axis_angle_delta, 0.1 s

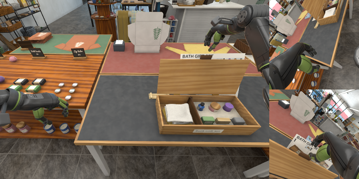R 724 -382 367, 22 -1 -98, 98 -1 22, 28, tips 15 25 124, 23 68 126, 6 69 125, -10 40 66, -22 39 60. L 385 304 227, 0 -1 -100, -71 70 -1, 41, tips 15 -19 124, 24 -75 126, 7 -74 125, -10 -40 66, -21 -39 60. Base. Head 0 43. Camera 106 1 638, 73 0 -68, 0 -100 0

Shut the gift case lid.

right position: -0.3 -0.1 -0.9; gripper: 2.8; thumb: 0.0 0.0 -0.1; index: 0.0 0.0 0.0; middle: 0.0 -0.1 0.0; ring: 0.0 0.0 0.0; little: 0.0 0.0 0.0
left position: 0.0 0.0 0.0; gripper: 4.0; thumb: 0.0 0.0 0.0; middle: 0.0 0.0 0.0; ring: 0.0 0.0 0.0; little: 0.0 0.0 0.0
